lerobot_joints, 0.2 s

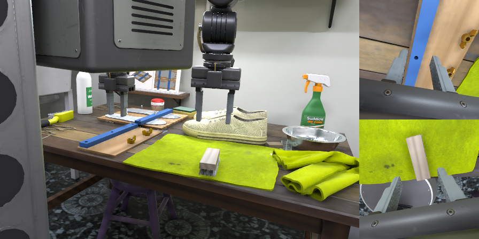R joints 105 4 -115 126 -62 -2 2, 367 -68 134, 0 0 -100, 43 -90 0, 60. L joints 95 48 -119 132 -69 -14 6, 373 309 84, 0 0 -100, 27 -96 0, 39. Torso joints 431. Base. Camera -210 -432 291, 75 61 -24, 64 -77 4
{"right_j1.pos": 104.8, "right_j2.pos": 4.4, "right_j3.pos": -115.4, "right_j4.pos": 126.3, "right_j5.pos": -62.0, "right_j6.pos": -2.0, "right_j7.pos": 2.4, "right_grip.pos": 54, "left_j1.pos": 95.4, "left_j2.pos": 47.9, "left_j3.pos": -118.9, "left_j4.pos": 132.0, "left_j5.pos": -68.7, "left_j6.pos": -13.8, "left_j7.pos": 6.0, "left_grip.pos": 35, "t1.pos": 431.0, "forward.pos": 0.0, "left.pos": 0.0, "turn_left.pos": 0.0}

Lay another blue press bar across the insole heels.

{"right_j1.pos": 104.8, "right_j2.pos": 4.4, "right_j3.pos": -115.4, "right_j4.pos": 126.3, "right_j5.pos": -62.0, "right_j6.pos": -2.0, "right_j7.pos": 2.4, "right_grip.pos": 54, "left_j1.pos": 95.2, "left_j2.pos": 47.8, "left_j3.pos": -118.9, "left_j4.pos": 133.2, "left_j5.pos": -69.0, "left_j6.pos": -14.1, "left_j7.pos": 7.1, "left_grip.pos": 35, "t1.pos": 431.1, "forward.pos": 0.2, "left.pos": 0.0, "turn_left.pos": 0.0}
